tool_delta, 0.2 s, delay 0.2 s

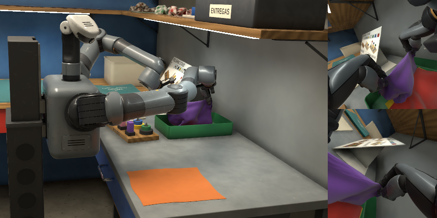R 225 420 1883, 30 90 32, -12 -30 95, 0, tips 17 37 124, 24 50 125, 6 47 124, -14 43 56. L 60 435 1829, 42 89 19, -12 26 -96, 0, tips 18 -36 124, 24 -50 125, 6 -45 123, -14 -43 56. Base. Camera 549, 1 24 97, 100 -5 0

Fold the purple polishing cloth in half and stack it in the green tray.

R500499502t505534484i498482491m500485490r500500500 L499501504500500500501t503467484i498519491m500514491r500500500 B500500500
